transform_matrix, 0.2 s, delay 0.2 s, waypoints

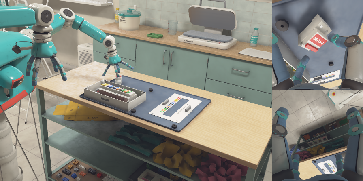R 391 -150 367, 0 0 -100, 0 100 0, 126, tips 0 -73 123, 72 0 123, 0 72 123, -72 0 123. L 401 671 85, 27 7 -96, -24 97 1, 57, tips 0 35 123, 96 0 108, 0 -35 123, -96 0 108. Base. Camera 941 -1024 756, -22 89 -40, 97 26 4
right matrix: -1.000 -0.001 -0.001 0.391 -0.001 1.000 0.000 -0.150 0.001 0.000 -1.000 0.367; gripper: 0.126; thumb: 0.000 -0.073 0.123; index: 0.072 0.000 0.123; middle: 0.000 0.072 0.123; ring: -0.072 0.000 0.123
left matrix: -0.934 -0.236 0.268 0.401 -0.224 0.972 0.073 0.671 -0.278 0.008 -0.961 0.085; gripper: 0.057; thumb: 0.000 0.035 0.123; index: 0.096 0.000 0.108; middle: 0.000 -0.035 0.123; ring: -0.096 0.000 0.108
base: 0.000 0.000 0.000

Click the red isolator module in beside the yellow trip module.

right matrix: -1.000 -0.001 0.000 0.391 -0.001 1.000 0.000 -0.150 0.000 0.000 -1.000 0.367
left matrix: -0.934 -0.235 0.270 0.402 -0.227 0.972 0.063 0.672 -0.277 -0.003 -0.961 0.060; gripper: 0.038; thumb: 0.000 0.029 0.122; index: 0.095 0.000 0.110; middle: 0.000 -0.027 0.122; ring: -0.095 0.000 0.109
